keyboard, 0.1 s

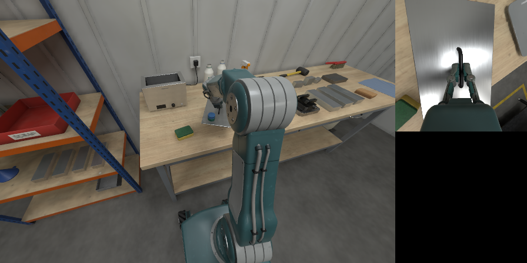R 126 459 611, 31 85 42, 95 -26 -18, 7. Base. Head -13 48. Camera 582, 0 74 67, 100 0 0

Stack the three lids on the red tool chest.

> a18 r8 s13 x7
